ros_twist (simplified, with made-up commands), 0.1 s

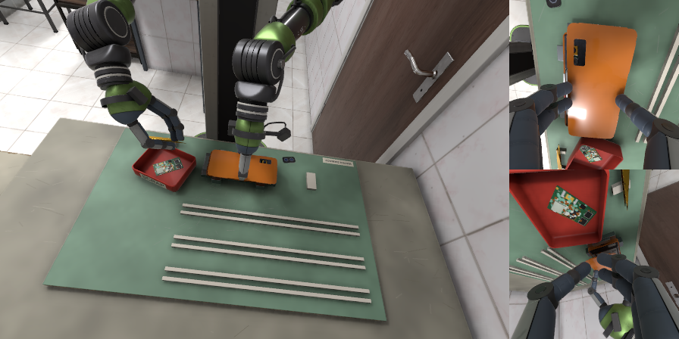R 440 -92 953, 8 63 -78, -96 26 11, 8, tips 0 -13 145, 12 12 147, -12 12 147. L 446 73 909, -5 0 -100, 100 -2 -5, 56, tips 0 37 145, 12 -36 146, -12 -36 146. Base. Camera 797 59 1388, -57 7 -82, -6 99 13

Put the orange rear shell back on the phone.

right_twist: {linear: {x: 0.000, y: 0.000, z: 0.000}, angular: {x: 0.00, y: 0.00, z: 0.00}}
right_gripper: {position: 0.008}
right_thumb: {thumb_x: 0.000, thumb_y: 0.000, thumb_z: 0.000}
right_index: {index_x: 0.000, index_y: 0.000, index_z: 0.000}
right_middle: {middle_x: 0.000, middle_y: 0.000, middle_z: 0.000}
left_twist: {linear: {x: -0.012, y: 0.000, z: -0.004}, angular: {x: 0.00, y: 0.00, z: 0.00}}
left_gripper: {position: 0.041}
left_thumb: {thumb_x: 0.000, thumb_y: 0.000, thumb_z: 0.000}
left_index: {index_x: 0.000, index_y: 0.000, index_z: 0.000}
left_middle: {middle_x: 0.000, middle_y: 0.000, middle_z: 0.000}
cmd_vel: {linear: {x: 0.000, y: 0.000}, angular: {z: 0.00}}
